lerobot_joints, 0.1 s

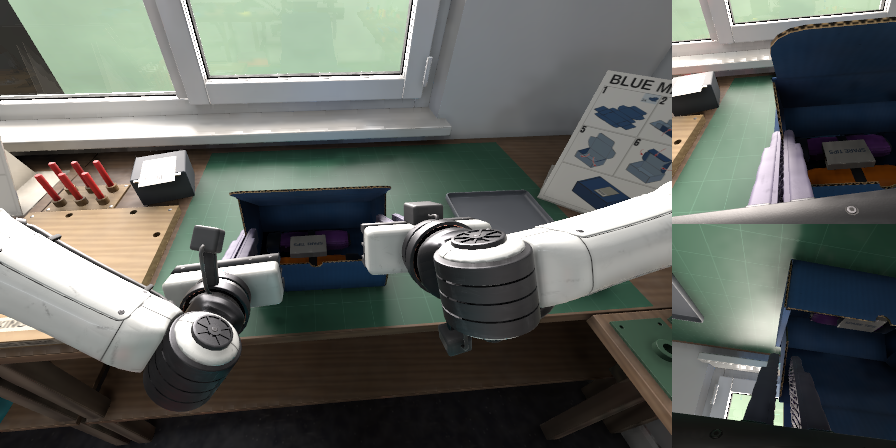R joints 92 38 -98 139 -150 95 101, 482 -116 910, 83 2 -55, -2 100 0, 14. L joints 103 23 -128 133 -164 95 131, 506 111 871, 92 2 -38, 4 -100 5, 2. Torso joints 254. Base. Head -5 43. Camera 152 -5 1228, 72 -6 -69, -8 -100 0
{"right_j1.pos": 92.0, "right_j2.pos": 38.5, "right_j3.pos": -98.2, "right_j4.pos": 139.4, "right_j5.pos": -149.8, "right_j6.pos": 94.9, "right_j7.pos": 100.6, "right_grip.pos": 11, "left_j1.pos": 103.2, "left_j2.pos": 23.1, "left_j3.pos": -128.1, "left_j4.pos": 133.4, "left_j5.pos": -164.2, "left_j6.pos": 94.8, "left_j7.pos": 130.8, "left_grip.pos": 1, "t1.pos": 254.3, "forward.pos": 0.0, "left.pos": 0.0, "turn_left.pos": 0.0, "pan.pos": -4.6, "tilt.pos": 43.5}

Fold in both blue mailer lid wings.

{"right_j1.pos": 103.3, "right_j2.pos": 50.7, "right_j3.pos": -93.6, "right_j4.pos": 138.0, "right_j5.pos": -128.3, "right_j6.pos": 80.8, "right_j7.pos": 72.0, "right_grip.pos": 11, "left_j1.pos": 103.5, "left_j2.pos": 23.1, "left_j3.pos": -128.1, "left_j4.pos": 133.0, "left_j5.pos": -163.2, "left_j6.pos": 94.2, "left_j7.pos": 130.7, "left_grip.pos": 0, "t1.pos": 253.9, "forward.pos": 0.2, "left.pos": 0.0, "turn_left.pos": 0.0, "pan.pos": -4.7, "tilt.pos": 43.5}
